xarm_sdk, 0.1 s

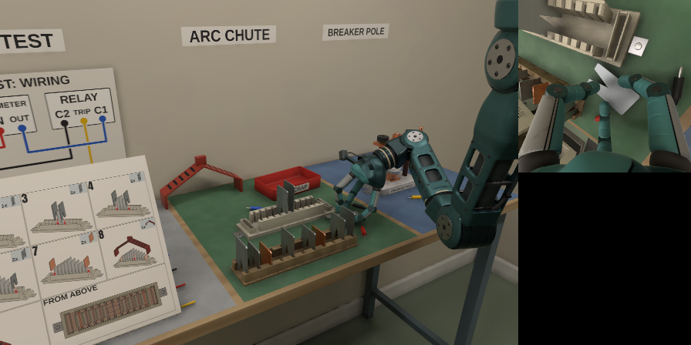R 406 -86 893, 31 39 -87, -54 -68 -50, 38, tips 0 -17 149, 28 16 153, -28 16 153. Base. Camera 41 744 1361, 57 -73 -38, -79 -62 -1
arm.set_servo_cartesian([405.8, -86.0, 893.2, -150.1, 0.0, -38.6])
arm.set_gripper_position(219)
arm.move_thumb(0.0, -17.1, 148.8)
arm.move_index(28.1, 16.2, 152.8)
arm.move_middle(-28.1, 16.2, 152.7)
base.move(0.0, 0.0, 0.0)

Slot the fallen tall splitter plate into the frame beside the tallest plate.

arm.set_servo_cartesian([403.6, -88.4, 897.8, -150.1, 0.0, -38.6])
arm.set_gripper_position(133)
arm.move_thumb(0.0, -17.7, 148.7)
arm.move_index(12.2, 7.3, 146.9)
arm.move_middle(-13.9, 7.6, 147.1)
